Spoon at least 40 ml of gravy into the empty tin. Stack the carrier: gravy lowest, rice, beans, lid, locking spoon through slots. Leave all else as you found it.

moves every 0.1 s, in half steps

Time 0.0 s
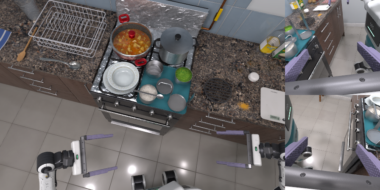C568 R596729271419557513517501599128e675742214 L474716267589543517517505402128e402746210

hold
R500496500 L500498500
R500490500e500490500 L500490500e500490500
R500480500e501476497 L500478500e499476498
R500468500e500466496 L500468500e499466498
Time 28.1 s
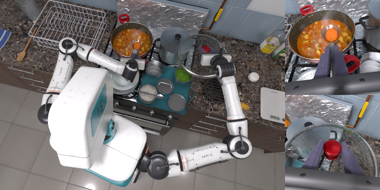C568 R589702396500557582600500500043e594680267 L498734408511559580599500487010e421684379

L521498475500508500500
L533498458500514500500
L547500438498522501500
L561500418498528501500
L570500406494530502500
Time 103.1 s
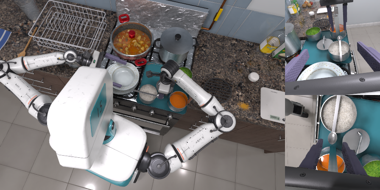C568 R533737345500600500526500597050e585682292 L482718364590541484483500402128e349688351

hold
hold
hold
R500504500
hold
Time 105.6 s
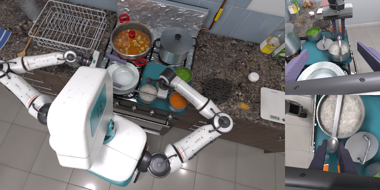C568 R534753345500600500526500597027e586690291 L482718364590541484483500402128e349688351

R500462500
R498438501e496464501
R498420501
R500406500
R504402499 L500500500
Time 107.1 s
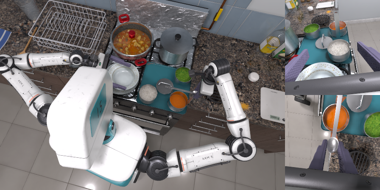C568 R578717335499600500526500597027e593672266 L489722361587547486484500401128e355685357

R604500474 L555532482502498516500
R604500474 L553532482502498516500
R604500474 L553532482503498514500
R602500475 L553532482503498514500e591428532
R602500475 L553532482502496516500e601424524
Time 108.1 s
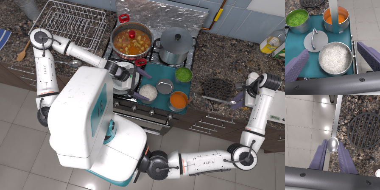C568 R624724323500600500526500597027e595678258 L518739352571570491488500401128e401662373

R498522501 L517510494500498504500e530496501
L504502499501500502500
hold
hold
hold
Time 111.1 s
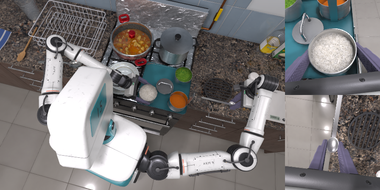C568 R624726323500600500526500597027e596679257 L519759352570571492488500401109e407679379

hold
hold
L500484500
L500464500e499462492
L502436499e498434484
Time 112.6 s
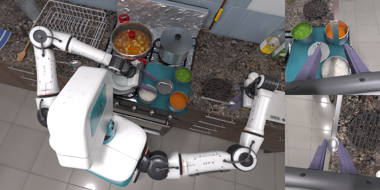C568 R624726324500600500526500597027e596679257 L524723350571570492489500401059e407654370

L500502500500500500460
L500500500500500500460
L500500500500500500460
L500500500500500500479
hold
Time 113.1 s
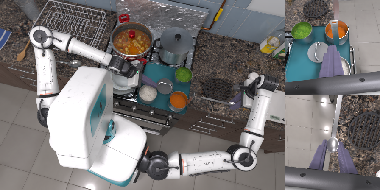C568 R624726324500600500526500597027e596679257 L524724350571570492489500401000e406654370

L494502502500500500540
L481504505500502500540
L470520507500502500540
L475554507500502500540
L487576505500500500540
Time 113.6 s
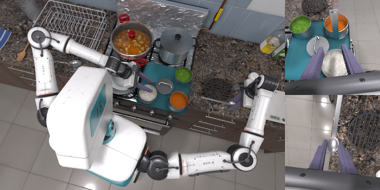C568 R624726323500600500526500597027e596679257 L519732352570570492488500401056e403657371

L494568500500500500540
L496544500500500500540e513510506
L497520499500500500540
L500504500500500500522
hold
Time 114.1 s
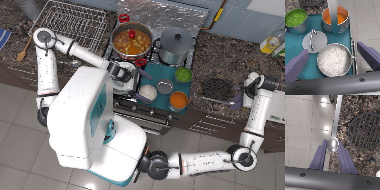C568 R624726323500600500526500597027e596679257 L519740351571570491488500401128e405660373

L500500500
hold
hold
L500518500
L500540500
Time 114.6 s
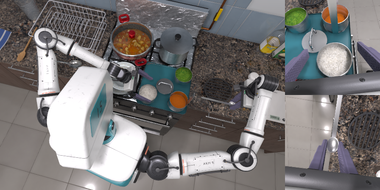C568 R624726323500600500526500597027e596679257 L519742351571570492488500401128e406661373

L498564501
L499578503501500502500
L498568501
L500546500e504544511
L500524500e502520506
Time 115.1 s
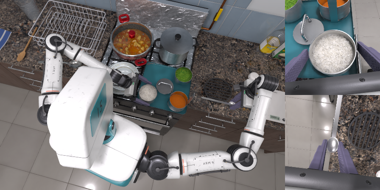C568 R624726324500600500526500597027e596679257 L518759352570571492488500401128e408676379

hold
hold
L500500500500500500460
L500500500500500500460
L500500500500500500460
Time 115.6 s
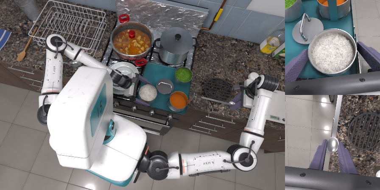C568 R624726324500600500526500597027e596679257 L518759352570571492488500401128e408677379

hold
hold
L500500500500500500460
L500500500500500500490
L500500500500500500490
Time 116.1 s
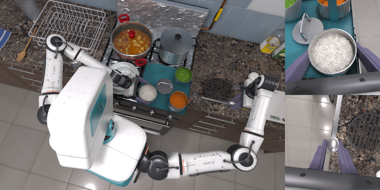C568 R624726324500600500526500597027e596679257 L518759351570571492488500401109e408677379

L500500500500500500490
hold
hold
hold
hold
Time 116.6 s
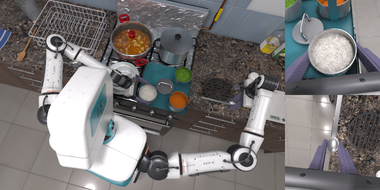C568 R624726324500600500526500597027e596679257 L518759351570571492488500401109e408677379

L500484500
L500464500
L504434499499500498500e497434482
L504414499e498414471
L510404498e498410465
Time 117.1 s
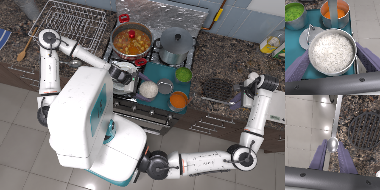C568 R624726324500600500526500597027e596679257 L519744351570571491488500401109e407664375

L516404496e496428467
L521402494500498500500
L526404495
L537410490499498498500
L553420487499496498500
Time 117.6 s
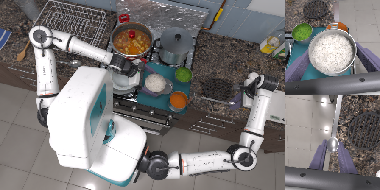C568 R624726324500600500526500597027e596679257 L527719349570571493490500401109e408652369

L570440482499494498500
L582458478499494498500
L590476477501494497500
L592488477501494497500e592484466
L590496477499494498500
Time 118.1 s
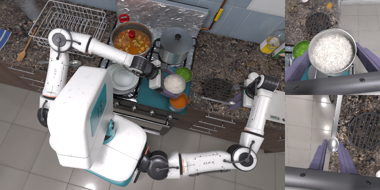C568 R624726324500600500526500597027e596679257 L550711343570571496495500400109e429646362

L584498479499494498500
L565500484501494497500
L541498491
L518498497
L504498500500500500500
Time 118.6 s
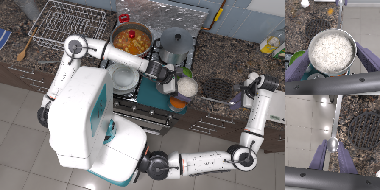C568 R624726324500600500526500597027e596679257 L563712340571571499498500400109e443647357

hold
hold
L499512498
L500528500
L500544500
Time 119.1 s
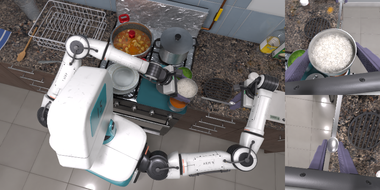C568 R624726324500600500526500597027e596679257 L563716340571571499498500400109e444648357

L498552501
L496566500
L496584501
L498588505e535506479
L496616508e541522485
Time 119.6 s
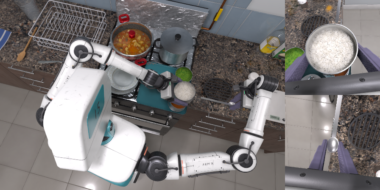C568 R623725323501600500526500597027e596679257 L563729339573568498497500400110e448648354

L496618508e537542503
L498590505e526546514
L499562503500498506490e517548522
L500528500498500501529e504530518
Le502514510
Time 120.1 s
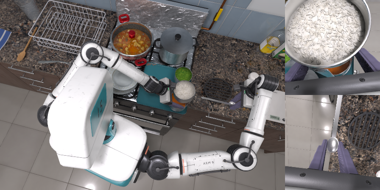C568 R624726324500600500526500597027e596679257 L563746340571571498498499400094e454659357

L500504500500500500500
hold
hold
hold
hold
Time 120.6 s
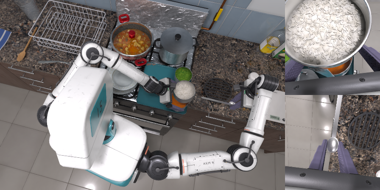C568 R624726324500600500526500597027e596679257 L563746340571571499498500400128e454659358

hold
hold
L500484500
L500464500
L498440501
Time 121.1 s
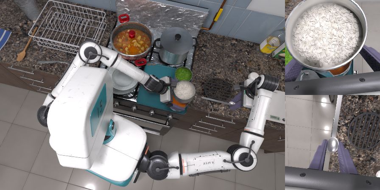C568 R624726323500600500526500597027e596679257 L563741340571571499498500400128e453657357

L500424504
L506422521500498500500
L513434542500496500500
L521460567500494500500
L525486591500492500500
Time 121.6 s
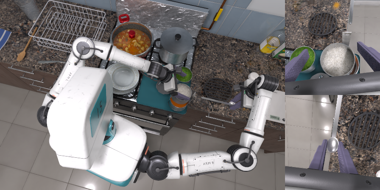C568 R624726323500600500526500597027e596679257 L566725349571571501501500400128e447656361

L527500595500490500500
L527504595501490497500
L526516588502492499500
L524534583500492500500
L521552569500492500500
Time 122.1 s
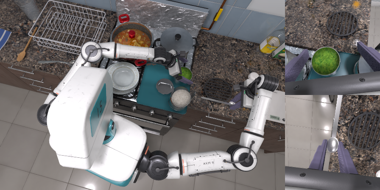C568 R624726324500600500526500597027e596679257 L573730376570571506510499401128e451670365

L516562554502494499500
L509554535
L506538521
L504516511501498497500
L501504504
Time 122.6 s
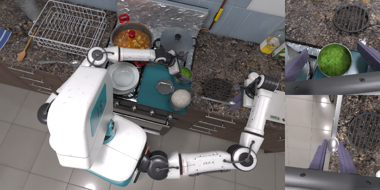C568 R624726324500600500526500597027e596679257 L575740383571570509512500401128e454680365

hold
hold
hold
hold
hold
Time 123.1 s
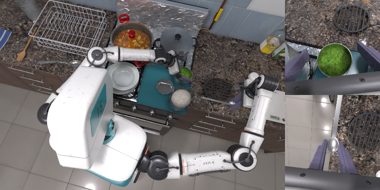C568 R624726324500600500526500597027e596679257 L575740383571570509512500401128e454680365

hold
hold
L500482500500500500460
L500468500500500500460
L499474498500500500460e501498502
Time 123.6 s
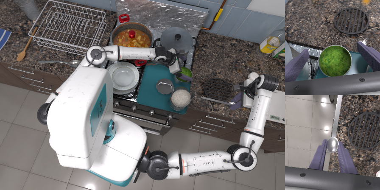C568 R624726323500600500526500597027e596679257 L575736383571570509512500401120e454678365

Le498518507
L500502500498500501460e497534510
L500502500500500500472e499540509
Le498538507
L499484498503500501470e499522503
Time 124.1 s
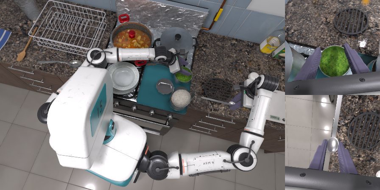C568 R624726324500600500526500597027e596679257 L575736383570571509512500401050e453686367

L497448493505504502500e500488500
L494424479510508505500
L489426464518514508500
L484446452523518511500
L483462453526520512500
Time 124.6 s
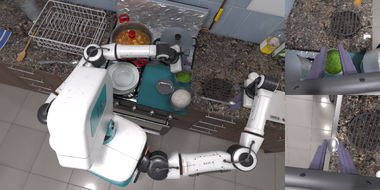C568 R624726323500600500526500597027e596679257 L572719374567574512500516401030e452677366

L483476455528520511500
L485488454525518510500
L485496454523518511500
L485504459523518511500
L485508459523518511500
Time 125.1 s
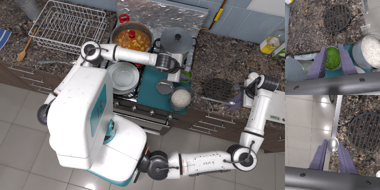C568 R624726323500600500526500597027e596679257 L568717362562576519481538409030e452669364

L487510458523516511500
L487510458521516509500
L487510460521516509500
L485510461523518511500
L485508459523518511500
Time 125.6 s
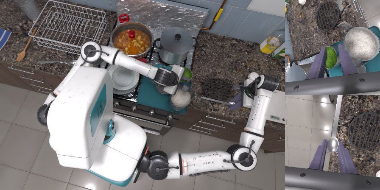C568 R624726324500600500526500597027e596679257 L564720351558577526463554424030e454664360

L487508458522516509500
L487510460522516509500
L487510464521514509500
L490506472515512507500
L493504481510508505500
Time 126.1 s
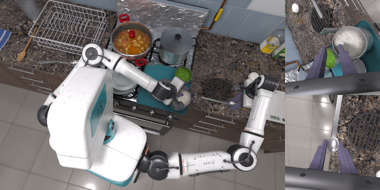C568 R624726323500600500526500597027e596679257 L561722342557576533450563441030e457659355

L497502493
hold
hold
hold
hold
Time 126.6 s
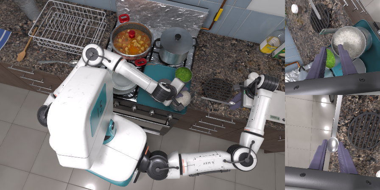C568 R624726324500600500526500597027e596679257 L561722341556576533449563441030e458658354

L502500499
hold
hold
L499500498
hold
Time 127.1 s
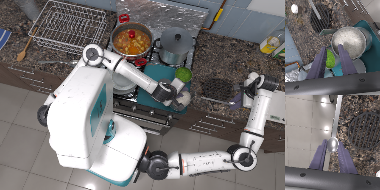C568 R624726324500600500526500597027e596679257 L561722341556576533449563441030e458659354

L500500500501500502488
L506508504
L514518510498500501500
L523528515
L527532520
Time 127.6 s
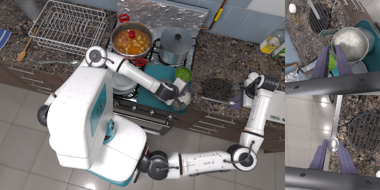C568 R624726324500600500526500597027e596679257 L564726343555577533449562441018e460661353

L525530516
L519524512499502498500
L514520510
L511516507500500500500e509520501
L508510504e507518502
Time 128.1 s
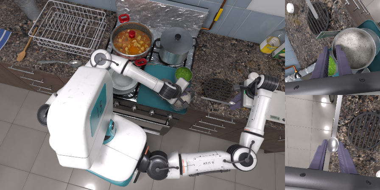C568 R624726324500600500526500597027e596679257 L569732346556577532448562441018e463667353

Le503508501
hold
L500500500500500500482
L500500500
hold
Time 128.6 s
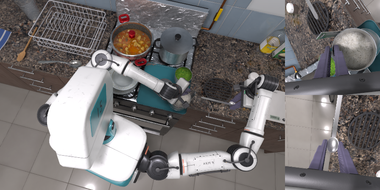C568 R624726324500600500526500597027e596679257 L569732346556577532448562441004e464668354

hold
hold
hold
L500498500496500500500
L501496502492500501500
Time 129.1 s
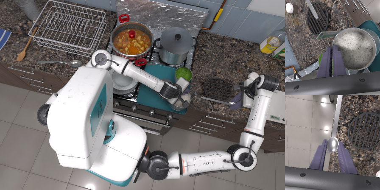C568 R624726324500600500526500597027e596679257 L569733346555578530448561440004e463668354

L501492504490498502500
L501490504490498502500
L501492504487498500500
L500492504487498500500
L498494505485496499500
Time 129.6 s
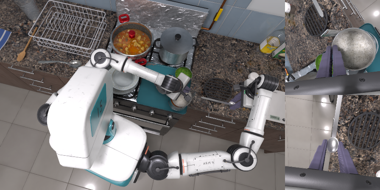C568 R624726324500600500526500597027e596679257 L569731348554581522449553432004e462670356

L498496507482492498500
L496498508480492499500
L496498508480492499500
L496498508482490498500
L498498505482490498500
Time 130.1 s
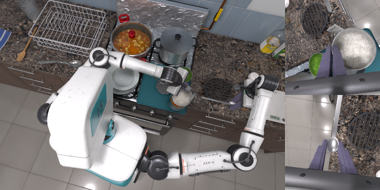C568 R624726324500600500526500597027e596679257 L569731350554583512455540420004e460674359

L496500506480490499500
L496500508480490499500
L495502508482488498500
L494502507483486500500
L494502507483488500500
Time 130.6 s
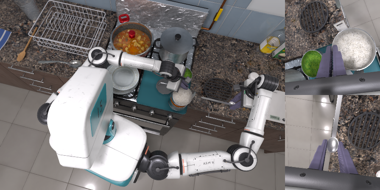C568 R624726324500600500526500597027e596679257 L568732352554584504465526410004e457677362

L496502506483488500500
L496502506482488498500
L493502505480488499500
L494504507483488500500
L496504506484488502500
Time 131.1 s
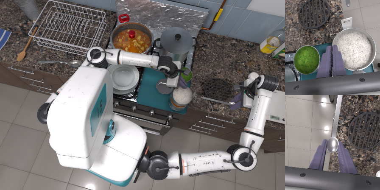C568 R624726324500600500526500597027e596679257 L566733354554584496476511404004e455681365

L497504503484490502500
L495504504484490502500
L495504504485490501500
L497504503488492502500
L499500503
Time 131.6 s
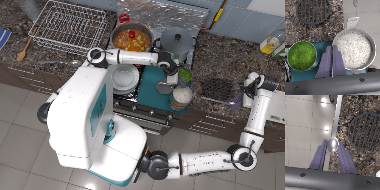C568 R624726324500600500526500597027e596679257 L565735355553584490484498401004e455683366

hold
hold
L497506499
L495514498497500499500
L496518500
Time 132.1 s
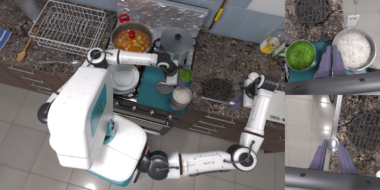C568 R624726324500600500526500597027e596679257 L565737354553584490484498401004e454684366

L498514501
L498512501
L498510501
L500506500
L499500498
